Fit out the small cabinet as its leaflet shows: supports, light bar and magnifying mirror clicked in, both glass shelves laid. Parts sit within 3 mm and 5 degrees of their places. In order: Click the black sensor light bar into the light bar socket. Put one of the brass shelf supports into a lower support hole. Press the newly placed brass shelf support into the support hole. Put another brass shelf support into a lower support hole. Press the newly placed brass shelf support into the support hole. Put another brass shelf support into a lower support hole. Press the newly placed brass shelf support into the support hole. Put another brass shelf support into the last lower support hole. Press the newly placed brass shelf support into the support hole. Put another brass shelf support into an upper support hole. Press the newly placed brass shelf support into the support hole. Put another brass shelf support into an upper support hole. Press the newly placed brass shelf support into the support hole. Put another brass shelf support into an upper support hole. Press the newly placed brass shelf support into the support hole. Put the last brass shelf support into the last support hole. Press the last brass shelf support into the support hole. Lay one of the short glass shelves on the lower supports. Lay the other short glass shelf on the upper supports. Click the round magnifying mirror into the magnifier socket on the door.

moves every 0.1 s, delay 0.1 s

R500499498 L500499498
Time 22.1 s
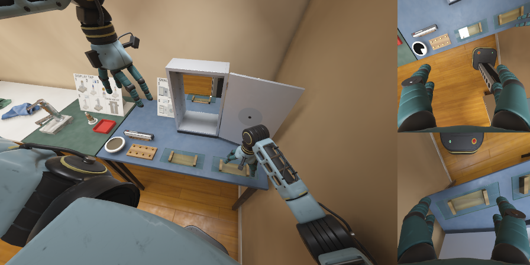C549 R556643325500600500414500551112t519434631i519566631m481566631r481434631e579596252 L453554340500600500586500449112t519566631i519434631m481434631r481566631e404508282

R501503497
R504517489496502501500
R508543474490505503500e494515487
R511575451483509505500e489525475
R512603421476511506500e485534463
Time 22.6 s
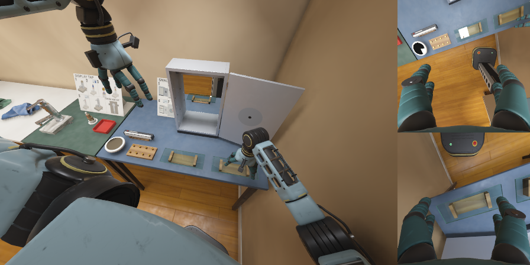C549 R557651320498600493416502554112t519434631i519566631m481566631r481434631e577600248 L453554340500600500586500449112t519566631i519434631m481434631r481566631e404508282

R508624384469512506500e481538451
R500632346462512506500e477539440
R489624311458511507500e472535433
R477603285456509507500e470529429
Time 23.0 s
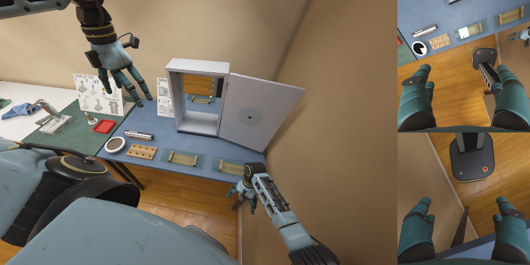C549 R558692280487590459423517562112t519434631i519566631m481566631r481434631e570613229 L453554340500600500586500449112t519566631i519434631m481434631r481566631e404508282

R469573275457506507500e471520428
R464541283460503506500e473512434
R465514310465501506500e477505443
R472497352473500505500e482501457 L501500499
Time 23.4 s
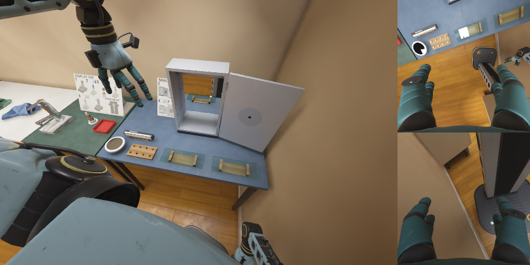C549 R547716207476559423425539553112t519434631i519566631m481566631r481434631e560618207 L453554340500600500586500449112t519566631i519434631m481434631r481566631e404508283

R481492403482500504500e488500472
R490493451e494499486
R497497483e497500495
R500499497499500500500
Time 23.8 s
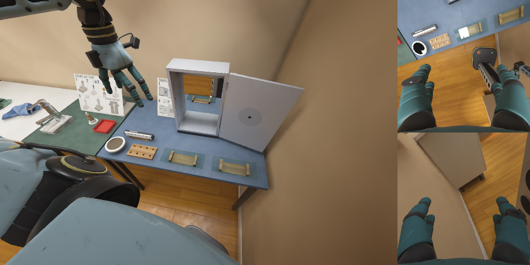C549 R540713175473541413423546545112t519434631i519566631m481566631r481434631e557618200 L453554340500600500586500449112t519566631i519434631m481434631r481566631e404508283

hold
hold
hold
hold
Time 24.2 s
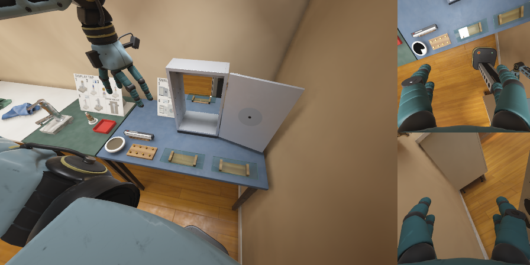C549 R540713174473540412423546544112t519434631i519566631m481566631r481434631e557618200 L453554340500600500586500449112t519566631i519434631m481434631r481566631e404508283

B501501501
B506505511
B516514528
B526523545
B533530555
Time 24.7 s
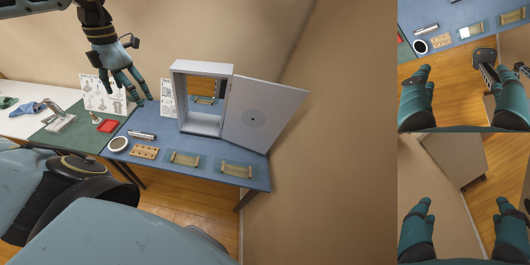C549 R539714176473541413423546545112t519434631i519566631m481566631r481434631e556618207 L453553341500600501586501449112t519566631i519434631m481434631r481566631e402508286

B534531558
B531528553
B523521540
B512511522
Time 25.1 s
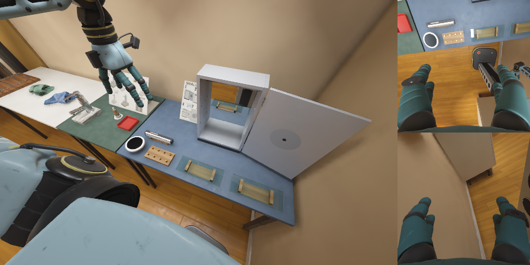C549 R540713173473540412423547544112t519434631i519566631m481566631r481434631e557618199 L453555340500600499586499449112t519566631i519434631m481434631r481566631e403508280

hold
hold
hold
hold
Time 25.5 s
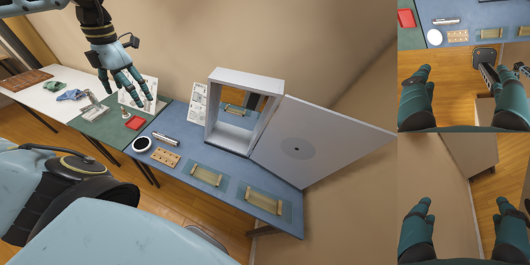C549 R540714175473541413423546545112t519434631i519566631m481566631r481434631e557618201 L454553340500600500586500449112t519566631i519434631m481434631r481566631e404508283

hold
hold
hold
hold
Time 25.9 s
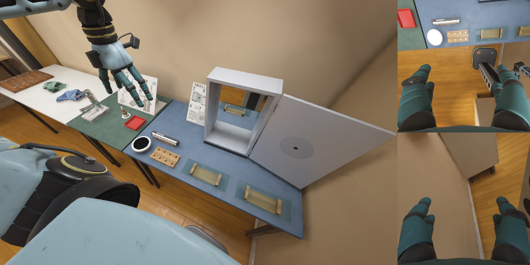C549 R540713174473540412423546544112t519434631i519566631m481566631r481434631e557618200 L453554340500600500586500449112t519566631i519434631m481434631r481566631e404508282

hold
hold
hold
hold
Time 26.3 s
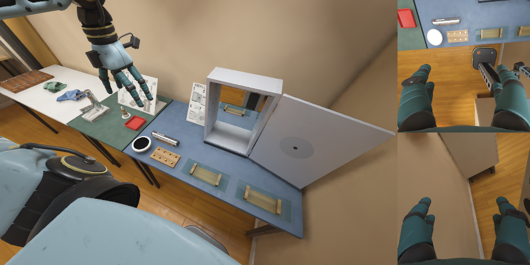C549 R540713175473540412423546545112t519434631i519566631m481566631r481434631e557618201 L453554340500600500586500449112t519566631i519434631m481434631r481566631e404508283

R500502500e500502500 L500502499
R501509499e500509500 L501508498e500508500
R501518499e500517500 L501516498e500517500
R501527499e500524507 L501525499e500524500
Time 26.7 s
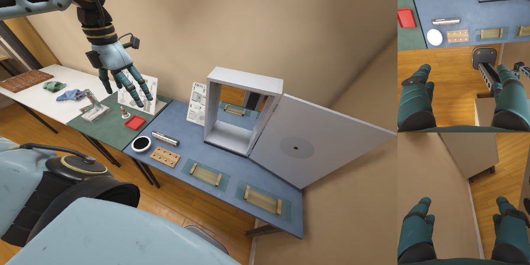C549 R540713174473540412423546544112t519434631i519566631m481566631r481434631e557619201 L453554340500600500586500449112t519566631i519434631m481434631r481566631e404509283

R500533500e498528520 L501532499e499529501
R500533500e498528519 L501532499e499529501
R500530500e499527510 L501530499e499528500
R501527500e500527500 L501526499e500527500
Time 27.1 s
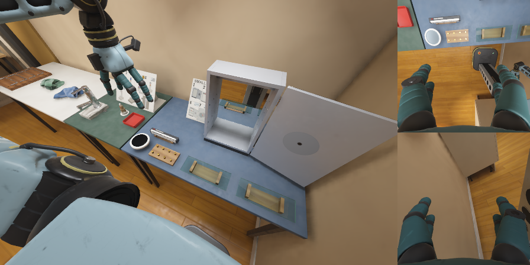C549 R540715174473540412423546545112t519434631i519566631m481566631r481434631e557620206 L453556340500600500586500449112t519566631i519434631m481434631r481566631e404510283

R501527499e500527498 L501525499e500527500
R501526499e501527492 L501523498e500526500
R500520499e502526478 L501519499e501525499
R500512499e502517480 L500511499
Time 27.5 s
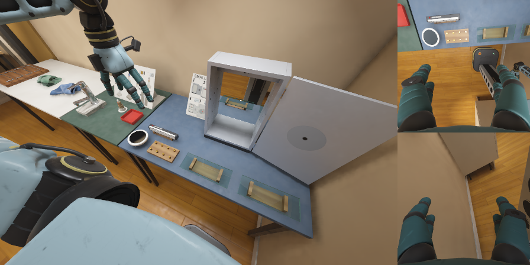C549 R540715175473540412423546545112t519434631i519566631m481566631r481434631e557620203 L453555340500600500586500449112t519566631i519434631m481434631r481566631e404510283

hold
hold
hold
hold
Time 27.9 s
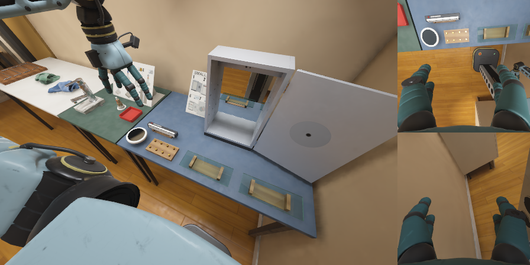C549 R540713174473540412423546545112t519434631i519566631m481566631r481434631e557618200 L453554340500600500586500449112t519566631i519434631m481434631r481566631e404508283

hold
L505502499499498497500
L513508499497491490500e498503502
L526515501493481480500e496506503
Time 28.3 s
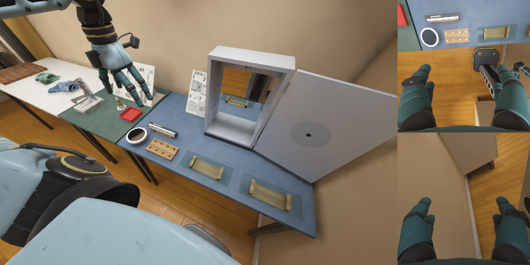C549 R540713174473540412423546545112t519434631i519566631m481566631r481434631e557618200 L454554340502600499587498450112t519566631i519434631m481434631r481566631e404509283

L541519504488469469500e494510504
L553518510480454458500e492514506
L560512520470439450500e490518507
L556505537458424445500e488522508
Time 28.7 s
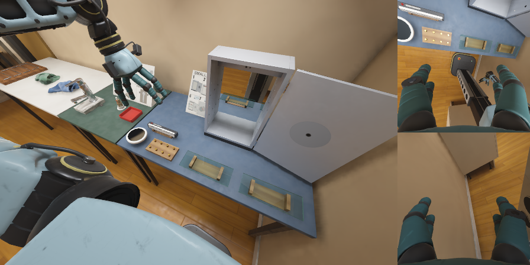C549 R540713174473540412423546545112t519434631i519566631m481566631r481434631e557618200 L469560342539591491591460489112t519566631i519434631m481434631r481566631e402512285

L541503558445412443500e487525508
L516510578433403442500
L484530591422399443500
L451558590416398446500
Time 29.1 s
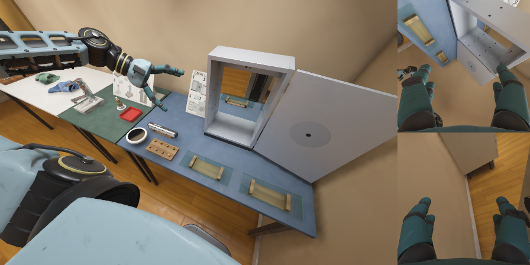C549 R540713174473540412423546545112t519434631i519566631m481566631r481434631e557618200 L483561362587547515512450586112t519566631i519434631m481434631r481566631e398521289

L425590574415400450500
L412614545418404457500
L411625511425412464500
L420620482434422473500e494522503
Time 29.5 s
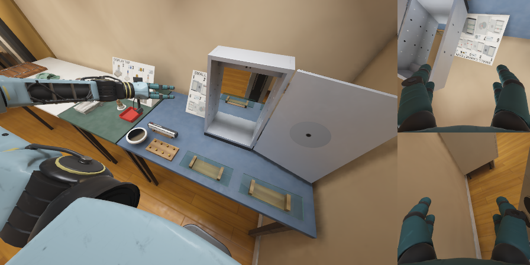C549 R540713174473540412423546545112t519434631i519566631m481566631r481434631e557618200 L459590387561544566423550539112t519566631i519434631m481434631r481566631e396529291

L435602464446436481500e497517504
L453577461460451489500
L471548469474469494500
L486524482486483498500
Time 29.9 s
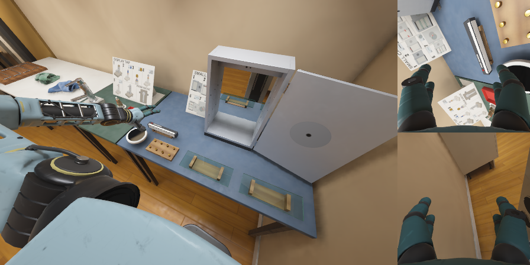C549 R540713174473540412423546545112t519434631i519566631m481566631r481434631e557618200 L438623378527574561440563450112t519566631i519434631m481434631r481566631e395534292

hold
hold
hold
hold
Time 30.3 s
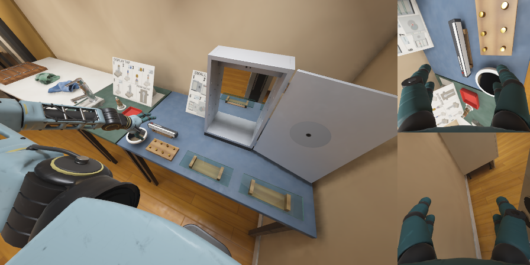C549 R540713174473540412423546545112t519434631i519566631m481566631r481434631e557618200 L435627375522579557446559440112t519566631i519434631m481434631r481566631e395534292

hold
hold
L501499499
L501499498
hold
hold
L501499499
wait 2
L506503505497497500500t500493500i500507500m500507500r500493500
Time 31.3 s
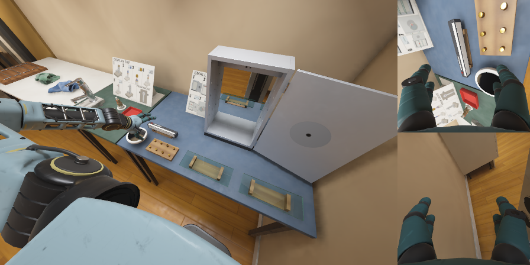C549 R540713174473540412423546545112t519434631i519566631m481566631r481434631e557618200 L435627375522579557446559440112t519566631i519434631m481434631r481566631e395534292

L512508512493493499500t500488500i500512500m500512500r500488500
L517514522488490498500t500488500i500512500m500512500r500488500
L520520529484489497500t500489500i500511500m500511500r500489500
L518525532483490496500t500489500i500511500m500511500r500489500
